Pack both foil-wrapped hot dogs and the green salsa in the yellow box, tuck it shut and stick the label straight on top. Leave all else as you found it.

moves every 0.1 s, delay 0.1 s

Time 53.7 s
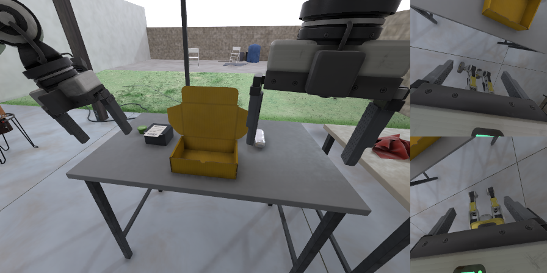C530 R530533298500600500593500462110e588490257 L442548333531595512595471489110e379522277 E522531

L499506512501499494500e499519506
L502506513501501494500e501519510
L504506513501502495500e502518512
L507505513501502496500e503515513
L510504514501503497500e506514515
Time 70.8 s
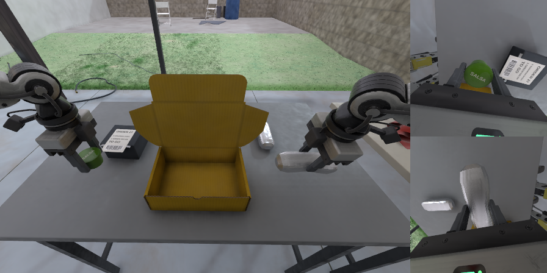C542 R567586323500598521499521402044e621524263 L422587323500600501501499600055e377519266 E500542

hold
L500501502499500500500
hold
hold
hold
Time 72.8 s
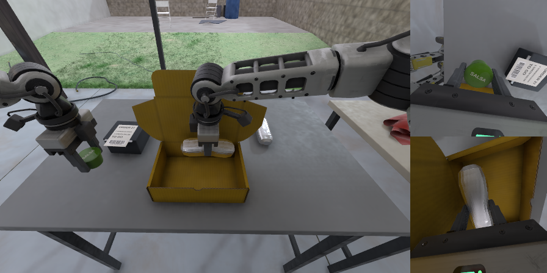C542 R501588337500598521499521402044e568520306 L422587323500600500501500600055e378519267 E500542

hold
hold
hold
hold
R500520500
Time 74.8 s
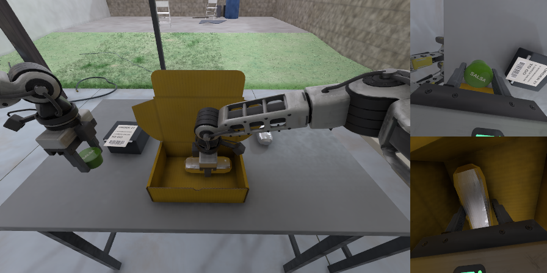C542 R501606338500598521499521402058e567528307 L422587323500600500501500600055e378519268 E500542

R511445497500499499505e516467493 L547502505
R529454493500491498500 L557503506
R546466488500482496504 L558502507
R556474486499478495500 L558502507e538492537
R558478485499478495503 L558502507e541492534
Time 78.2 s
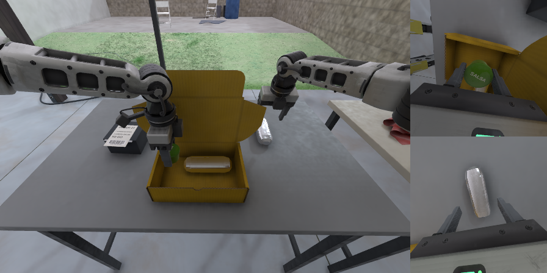C542 R560601382502598521600500492082e581534303 L473598329500600500501500600055e412519300 E500542

R500541509 L500544500
R500530506 L500533499
R500520504500500500461 L500522500500500500511
R501510502 L500510500
hold
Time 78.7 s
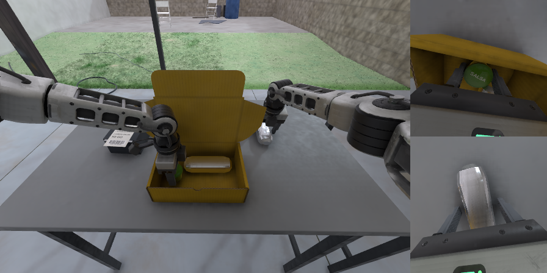C542 R560615385501598520600500493053e572544305 L473614329500600500501500600066e415527302 E500542

hold
hold
hold
hold
R500483500 L500479500
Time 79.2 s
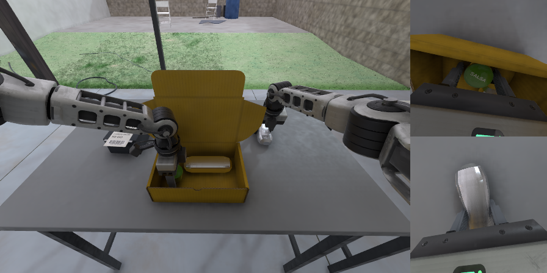C542 R560615385501598520600500493045e572544305 L473613329500600499501501600066e415527302 E500542

R500465500 L500459501500500500496
R501451498 L500449500501500499500
R501447493500501500500 L498449498500500498487
R506452480500508500500 L492451495500500495500e478477483
R511461467499516500500e539468481 L485454491500500491491e466482475
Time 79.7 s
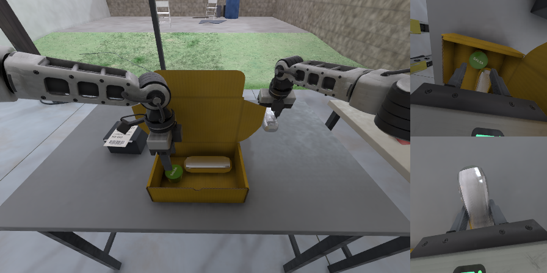C542 R561592381503598521599500488045e584530302 L472588328504600501501499600053e407514297 E500542

R514466458499520500500 L477455488500500486500
R514467453499522500500 L470458490500500483493
R514468449499523500500 L468462503500500480500
R511470448499524500500 L469467519500501479496
R497478451499526499500 L471475534500501480500
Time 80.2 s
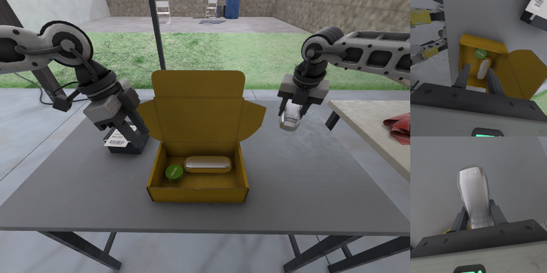C542 R568574355511598518586500449045e604517287 L456566329537593501501498600033e385517278 E500542

R479487454498527499500 L474482545501500481497
R462499463498526500500 L476486550501500482500
R451510473498524500500e476492519 L478487548501500483500e512507517
R445516479498521500500 L486491532501500489500
R444516481499520500500 L494497513
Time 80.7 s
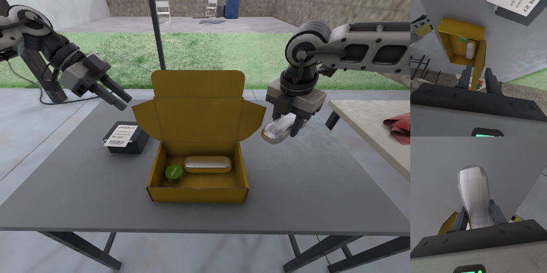C542 R544575335519598508550497414045e597512291 L444557352565576502501497600030e387522282 E500542

R444516481500520500500
R445516481500520500500
R445516482499520500500 L500501500500500500500
R445515482499520500500e452504517
R444516481500520500500
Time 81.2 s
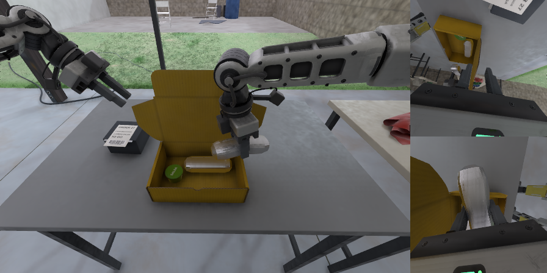C542 R517583326521598500518496402045e572515304 L444557352564576502501497600030e387522282 E500542

R446516482500519500500
R464510488500513501500
R487503496
hold
R501499500
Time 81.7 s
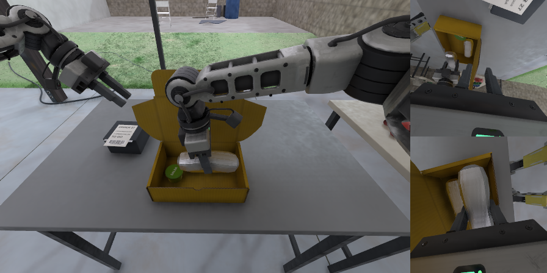C542 R501588321521598496499497400045e558518307 L444557352564577502501496600030e387522282 E500542

hold
hold
hold
R500499501
R500499501
hold
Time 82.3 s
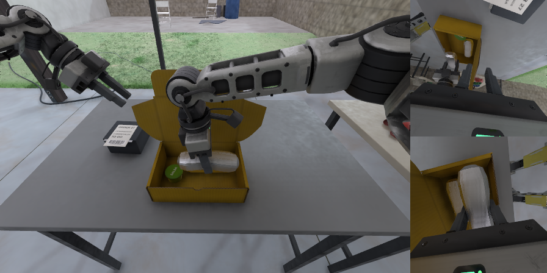C542 R501588321521598497499497400045e558518307 L444557352564577502501497600030e387522282 E500542

hold
hold
R500520501
R500541502500501500500
R500548502
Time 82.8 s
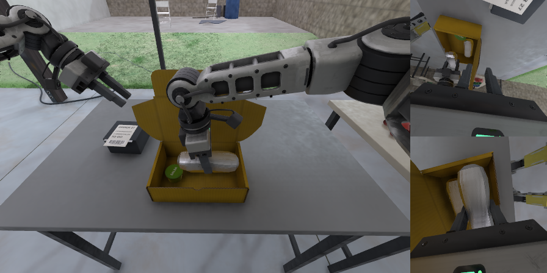C542 R501594322521598496499497400045e557523308 L444557352564577502501496600030e387522282 E500542

R500544501500500500500
R500534500
R500522500500500500513
R500510500
hold
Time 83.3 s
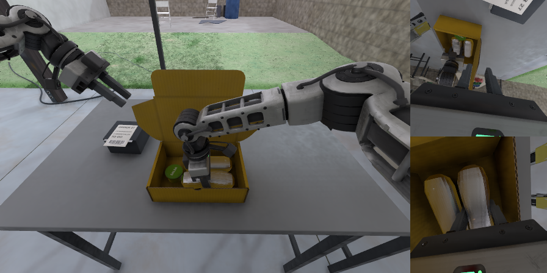C542 R501612322521598496499496400058e555532308 L444557352564577502501497600030e387522282 E500542

hold
L500500500
hold
hold
R500477500
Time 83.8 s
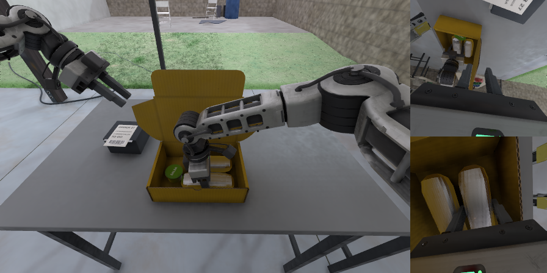C542 R501613322521598496499496400058e555532308 L444557352564577502501497600030e387522282 E500542

R500454500500500500496
R500443500
R499441500500500500490e506465495
R498438500500500502500
R497437500501500504492
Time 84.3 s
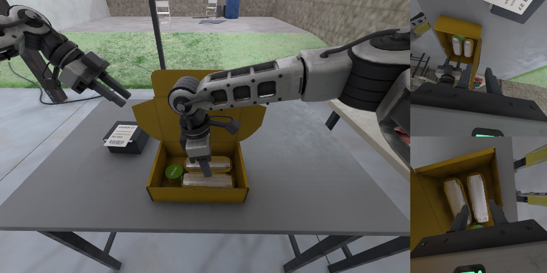C542 R501583322519598497499497400047e559515306 L444558352564576502501497600030e387522282 E500542

R497438501501500505500
R496438504500500505495
R495439512500500505500
R495441519501500505496
R495446529501500505500
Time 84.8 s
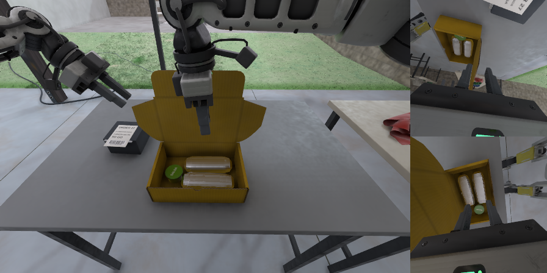C542 R498548327509600498499498400030e560502301 L444558352564577502501497600030e387522282 E500542

R496452537501500505500
R497465542501500504500
R497478543501500504500
R498498538501500503500
R500516530501500502490
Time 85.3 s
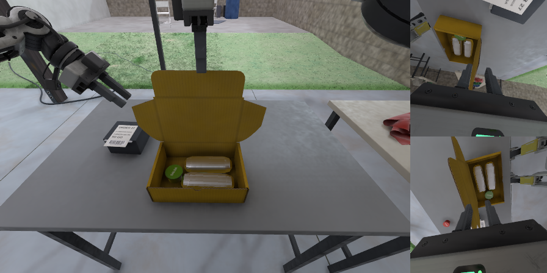C542 R497531346501600499499499400030e545500300 L444558352564577502501496600030e387522282 E500542

R501528518
R500533506502500500489
R500529499506500499500
R500522495511500500500
R500513492518500500500e535491496
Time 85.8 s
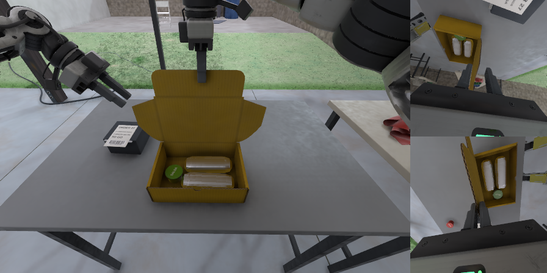C542 R497546352501600505499505400007e552505303 L444558352564576502501497600030e387522282 E500542

R500505489524500500500
R500503488526500500497
R500504489526500500500
R500504491527500500505
R500505492528500499500
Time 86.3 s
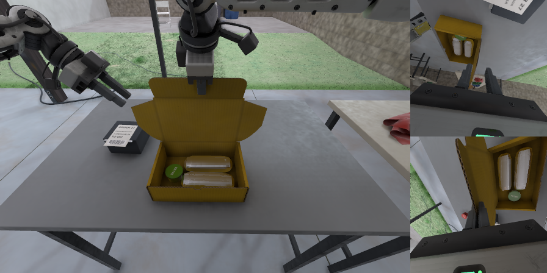C542 R497548346500584554499554416008e566496298 L444557352564576502501496600030e387522282 E500542

R500506492528500499500
R500508493528500499500
R500509495527500499500
R500509496527500499500
R500509496528500499500
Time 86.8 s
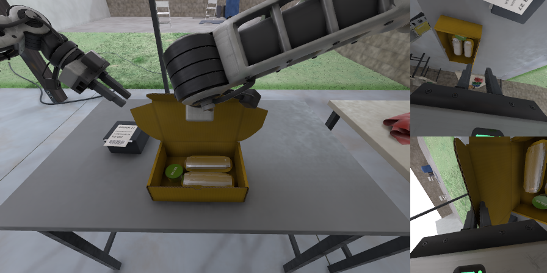C542 R497550342501550586499586450007e561493297 L444557352564576502501496600030e387522283 E500542

R500509496528501499500
R500509497528501499500e456512506
R500508498525500499510e453508500
R500502501506500500500e484496496
R501495504484501500507
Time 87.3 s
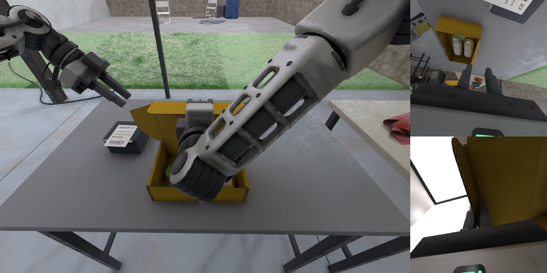C542 R497555340501507600500600493017e544496298 L444558352564576502501496600030e388522282 E500542

R501490504472501500500
R500488502469500500507
R499486498470499500500
R499483495471499500500
R501473490472500500500
